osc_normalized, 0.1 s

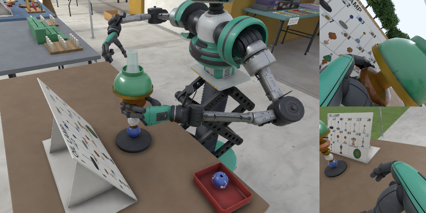R 478 -168 200, -27 64 -72, 92 40 0, 75, tips 15 1 125, 24 92 126, 6 91 125, -10 40 66, -22 39 60. L 519 227 186, 43 -90 0, -90 -43 0, 82, tips 17 1 125, 24 -96 125, 6 -97 125, -10 -41 57, -21 -40 52. Base. Camera 726 885 618, -35 -76 -55, -92 39 5

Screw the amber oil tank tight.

[0.000, 0.000, 0.000, 0.000, 0.000, 0.000, -0.57, 0.000, 0.000, 0.000, 0.000, 0.000, 0.000, 0.000, 0.000, 0.000, 0.000, 0.000, 0.000, 0.000, 0.000, 0.000, -0.002, -0.003, 0.000, -0.007, -0.003, -0.216, -0.40, 0.000, 0.000, 0.000, 0.000, 0.000, 0.000, 0.000, 0.000, 0.000, 0.000, 0.000, 0.000, 0.000, 0.000, 0.000, 0.000, 0.000, 0.000]
